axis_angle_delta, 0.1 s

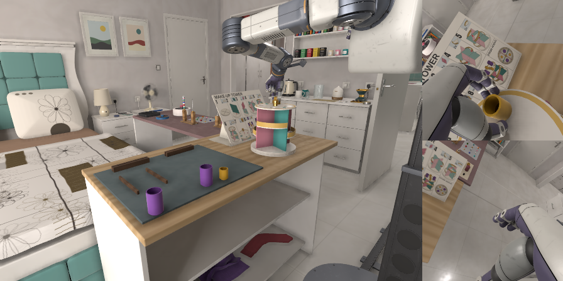R 370 -390 542, 0 0 -100, 100 0 0, 96, tips 15 -12 123, 21 106 124, 4 106 125, -13 107 122, -28 104 102. L 541 -27 249, 1 -4 -100, -87 50 -2, 39, tips 15 -20 124, 24 -75 125, 6 -74 125, -10 -42 57, -22 -41 52. Base. Camera -324 876 403, 82 -49 -29, -51 -86 -3

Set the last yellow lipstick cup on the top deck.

left position: 0.0 0.0 0.0; gripper: 4.3; thumb: 0.0 0.3 0.0; index: 0.0 -0.2 0.0; middle: 0.0 -0.2 0.0; ring: 0.0 0.1 0.5; little: 0.1 0.1 0.3
base: 0.0 0.0 0.0
